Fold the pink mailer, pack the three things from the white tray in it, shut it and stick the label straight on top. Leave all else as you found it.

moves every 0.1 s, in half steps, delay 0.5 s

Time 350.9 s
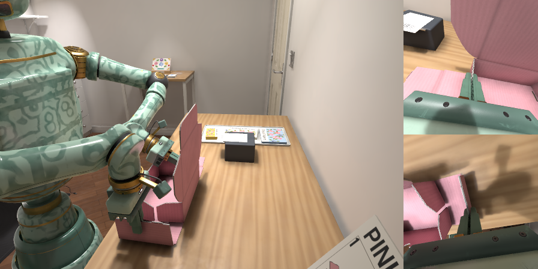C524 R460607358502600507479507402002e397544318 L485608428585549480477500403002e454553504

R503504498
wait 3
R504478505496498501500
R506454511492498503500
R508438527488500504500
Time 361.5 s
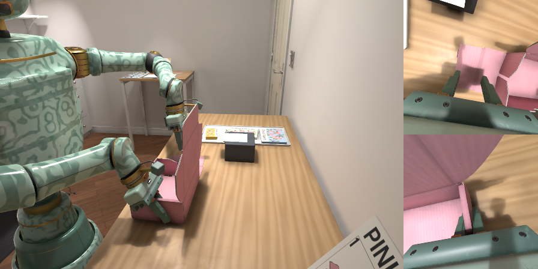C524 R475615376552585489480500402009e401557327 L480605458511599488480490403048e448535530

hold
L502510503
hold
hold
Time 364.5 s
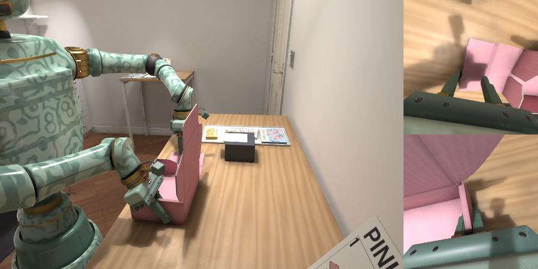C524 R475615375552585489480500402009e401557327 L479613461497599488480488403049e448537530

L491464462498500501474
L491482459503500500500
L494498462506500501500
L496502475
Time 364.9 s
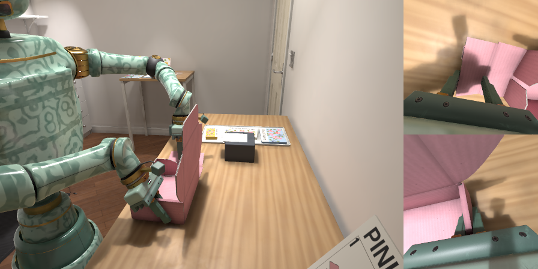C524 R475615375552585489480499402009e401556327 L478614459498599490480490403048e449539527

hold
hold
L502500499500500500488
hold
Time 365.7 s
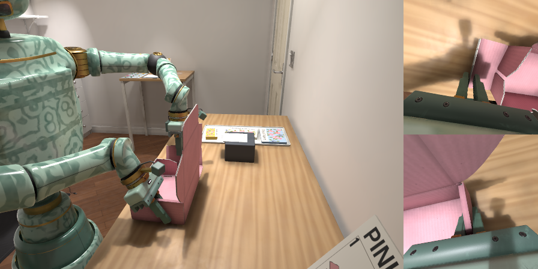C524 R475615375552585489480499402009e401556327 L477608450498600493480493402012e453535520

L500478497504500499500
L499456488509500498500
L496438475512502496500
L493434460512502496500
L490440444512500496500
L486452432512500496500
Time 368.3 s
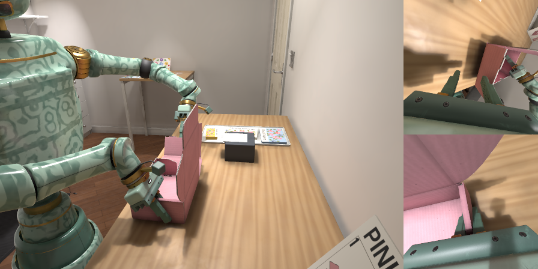C524 R475615376552585490481500402009e401556327 L479603459486574434485433428049e436544544

L508494441533482467500
L509502443538484464505
L508514451539486465500
L509522458542488466500
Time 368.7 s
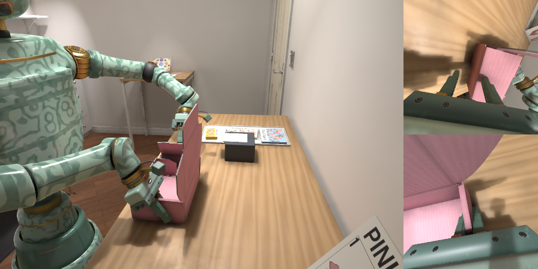C524 R475615376552585490480500402009e401556327 L478604442490575435485434427052e443546535

L511532474540490467497
L514538489536494468479
L515542504523496470500
L512546503510498477496
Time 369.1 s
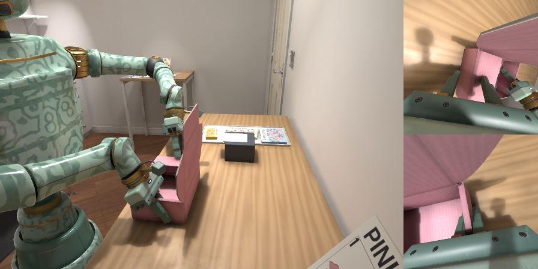C524 R475615375552585489480500402009e401557327 L479602430515587452481455413054e451540524

L509532506505498486500
L505516504
hold
hold
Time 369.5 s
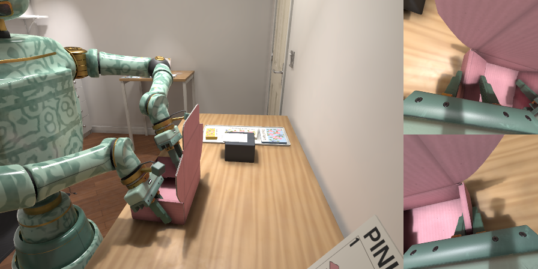C524 R475615375552585488479499402009e401556327 L481607425539590479480486403036e457538507

R500500500500500500500 L500500500
hold
R503500500500500497508
L500500500
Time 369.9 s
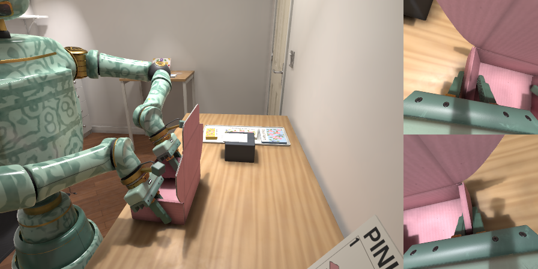C524 R475615375552585489479499402009e401557327 L482613425550585484480493402032e457542503

hold
hold
R500508500499500496500 L500502500
R498514501500500493500 L502504499
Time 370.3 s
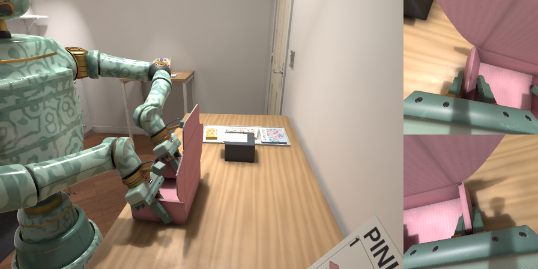C524 R476615375551585489480499402009e402556327 L482613425549586484480493402032e457543503

R498516501
L502504499500502500500
hold
hold
L504506505503500498488
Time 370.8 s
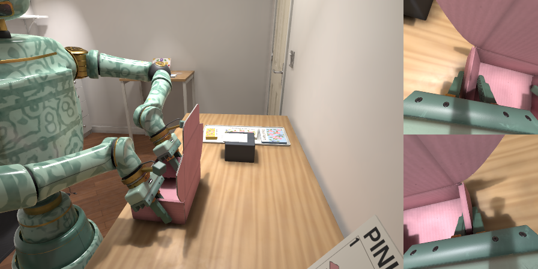C524 R476615375551585489480500402010e401556327 L482613425549585484480493402032e457543503

L507510510506500495490
L505514506508500494489
L506518505508500494490
L505516504505500496491
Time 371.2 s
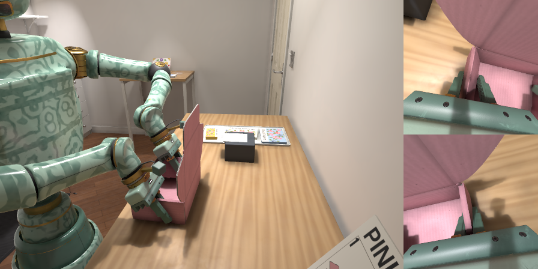C524 R476615375552585489479500402010e401557327 L483613425549585484479493402032e457543503

L505514506
R497516502 L504514505500500500495
hold
L504516502
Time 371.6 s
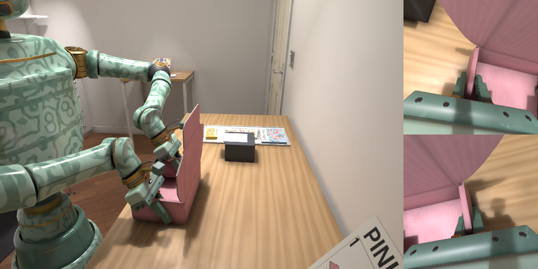C524 R476615375552585489479500402010e401557327 L483614427552584487479498402019e457543502

L504518502
L504522502
L503528500
L503534500
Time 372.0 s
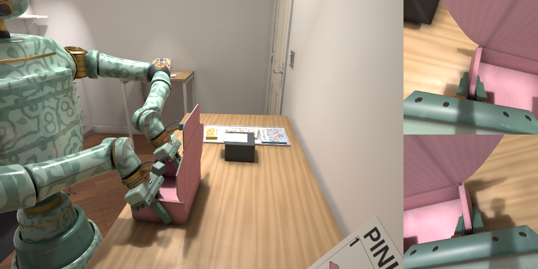C524 R476615375552585489479500402010e401557327 L484615428553584489480500402011e457544502

L503538500
L503538500
L503534500499500498503
L504534499
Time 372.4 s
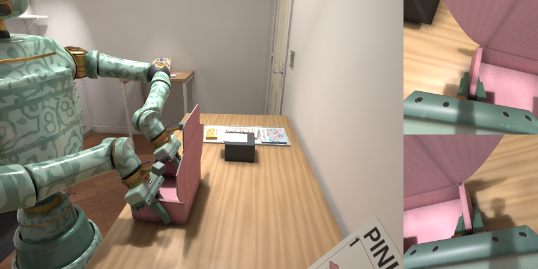C524 R476615375552585489479500402010e401557327 L484615428554584489480500402010e457544502

L504534499
hold
L507530500500500493496
L508522501
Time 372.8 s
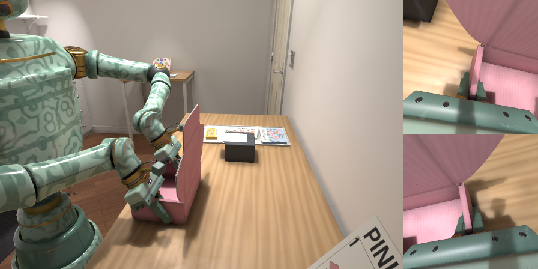C524 R476615375552585488479500402010e401557327 L483616428553584489480500402010e457544502

L508514501
L507512500
L507512500
hold
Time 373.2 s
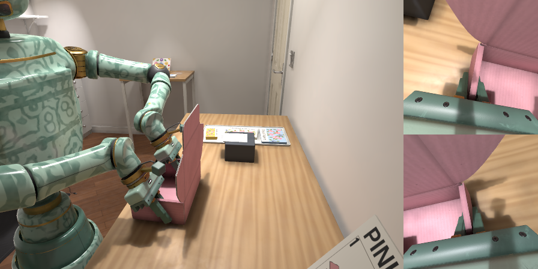C524 R476615375552585488479500402010e401557327 L483617428550586489479499402013e457544502

hold
R497504500499498496512 L506500498500500493512
R493484500500498497517 L503482498499500496516
R478444504503498510500 L486444501500500507500e506458505
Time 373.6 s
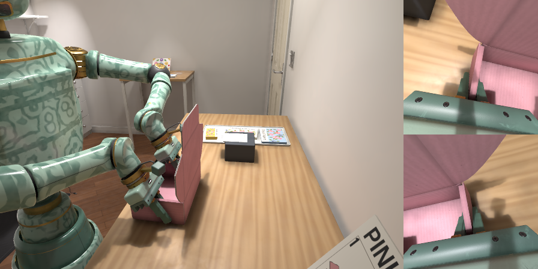C524 R475615375552585488479500402010e401557327 L483616428551586489479500402010e457544502

R462406503505498526503 L464412509504500525508
R461392495504488532500 L454408525505498534500
R470402477505476529500 L459428546505494534509
R494414452502458516500 L475462577505490526500
R514418429501442504500 L491488604502486519510
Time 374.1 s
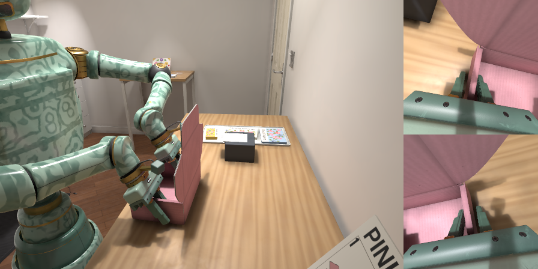C524 R474613375551585489479500402027e401556326 L483614428550586490479500402026e457544502

R522420420500436497500 L498504620500484513500
R524422419501436494500 L502506624498484511509
R524426422501438494500 L499506624501484512500
R520434430502444496500 L500506623501484512510
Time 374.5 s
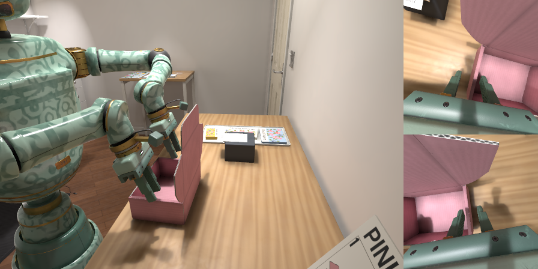C524 R468593373534594497491500400030e402543321 L475597435531595493482499402043e458530508

R513456455500462497500 L500506623501484512500
R507478477500480497500 L500506623501482512509
L500506623500482510500
L501506620500484510510
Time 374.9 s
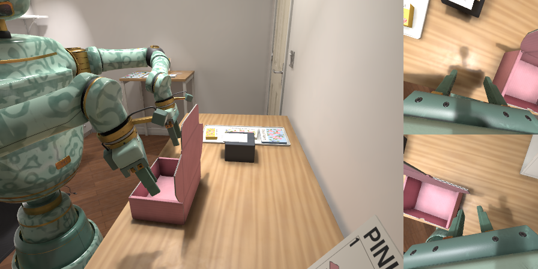C524 R472576356534593513536500407030e394537313 L475597459523597496493497400062e450529528

L499506621500484510500
L501504620501484512510
L501504620501484512500
L500504618500484510509
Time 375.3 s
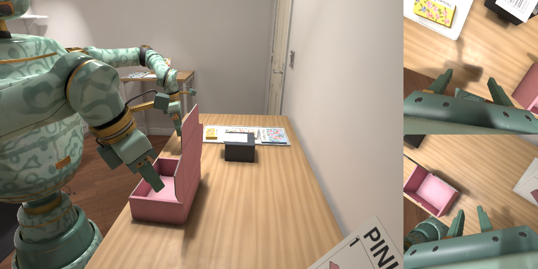C524 R475568348531592522557500418030e392535311 L476598484515599498505498400081e436529546

L500504616500484510500
L499504601502486509500
L501502567502490506500
R499500498 L501502532
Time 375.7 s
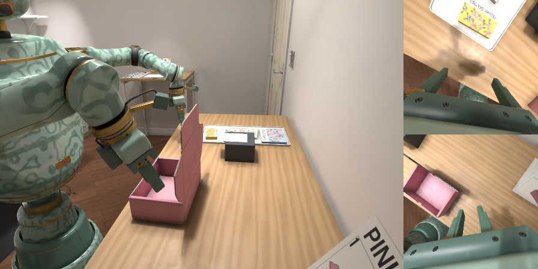C524 R475568348531592522557500418030e392535311 L476599509507600499517498401101e421530557

L500500510
hold
hold
hold
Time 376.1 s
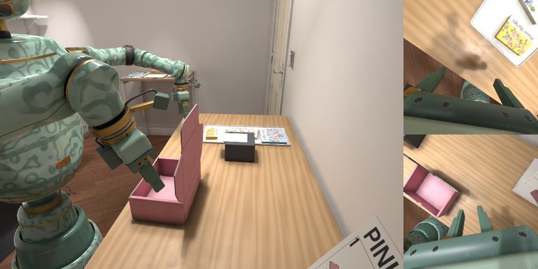C524 R475568348531592522557500418030e392535311 L476600532501600499527499404110e412530562

hold
hold
R496498501
hold
L499498498
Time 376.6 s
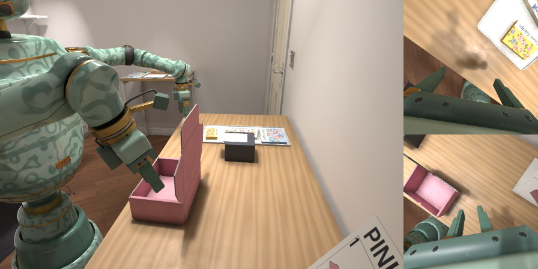C524 R475568348531592522557500418030e392535311 L476600534500600500528500404110e411530563

R500498500
hold
L500500500 B500500499
B500504495
B500511488
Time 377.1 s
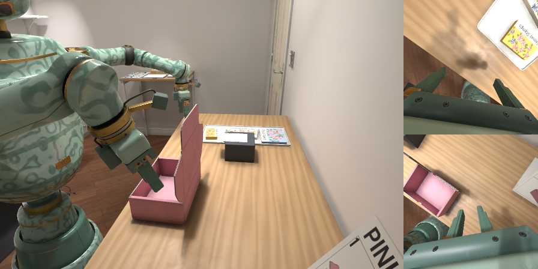C524 R474568348531592522557500418030e391535311 L476600534500600500528500404110e411530563

B499519479
B499527471
B499535463
B499541456
B499546450
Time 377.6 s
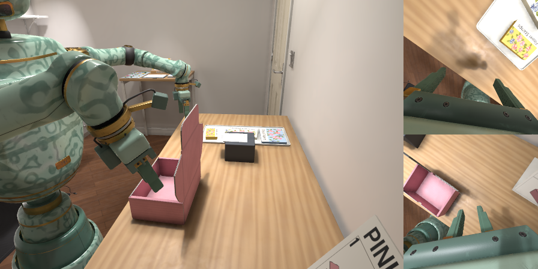C524 R474568347532592522556500417030e391535311 L477600533500600500528500404110e412530563

B500550446
B500553443
B500555441
B500556440
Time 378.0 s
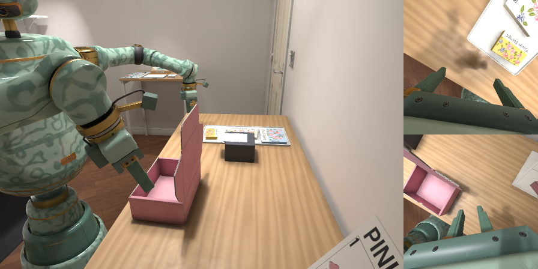C524 R469568348533592519549500413030e384535318 L487600533500600500520500402110e425530567

B500554442
B500552444
B500549447
B500544452
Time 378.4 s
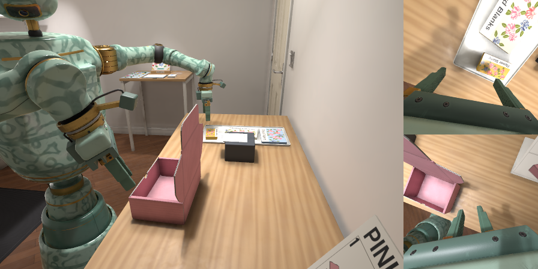C524 R461568350536592514536500407030e372535334 L506600530500600500505500400110e450530573

B499538459
B499532466
B499525473
B499516482
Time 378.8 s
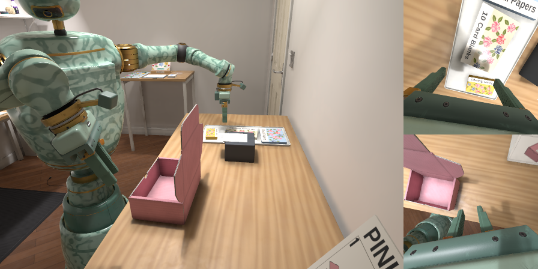C524 R452568354538592507519500402030e361535353 L527600523500600500488500401110e479530576

B500508491
hold
hold
hold
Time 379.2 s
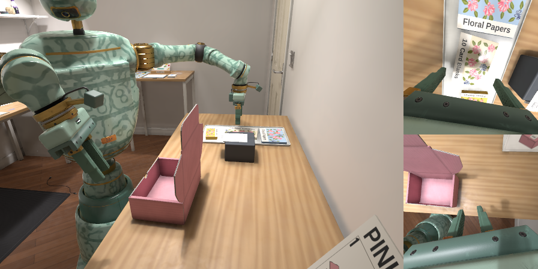C524 R445568357538592503507500400030e355535368 L542600516500600500476500403110e500530574

hold
hold
hold
L498524501
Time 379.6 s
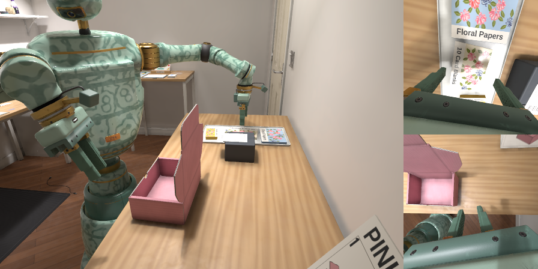C524 R444568358538592501503500400030e354535372 L545600514500600500472500404110e506530573

L498546504
L498540504
L498518501
hold
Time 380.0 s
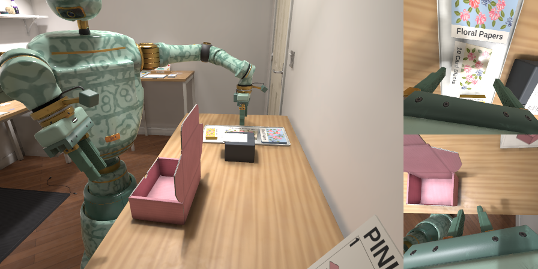C524 R444568358538592501503500400030e354535372 L545600514500600500472500404110e506530573

hold
L500500500
hold
hold
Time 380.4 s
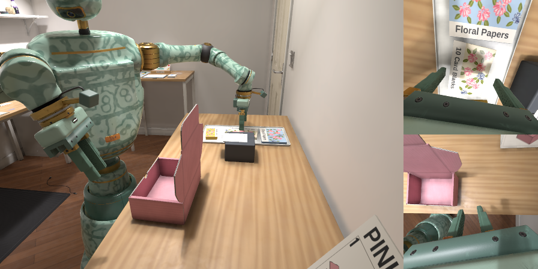C524 R444568358538592501503500400030e354535372 L545607514500600500472500404110e507530572

hold
L500498503
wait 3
L494522505
L488542511
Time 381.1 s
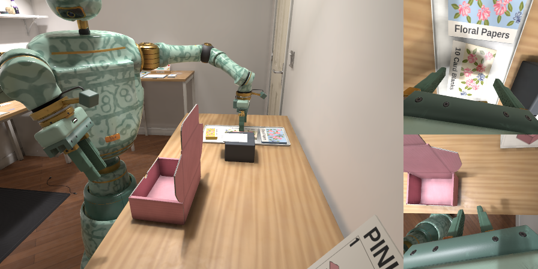C524 R444568358538592501503500400030e354535372 L545608514500600500472500404110e507531572

L490546510
L495536504500500500496
L500520500
L500508500
L500500500500500500496
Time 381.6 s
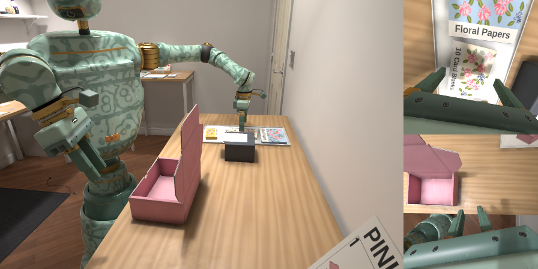C524 R444568358538592501503500400030e354535372 L545609515500600500472500404110e507531572

L498498501
hold
L497492500
L496468498500502500496
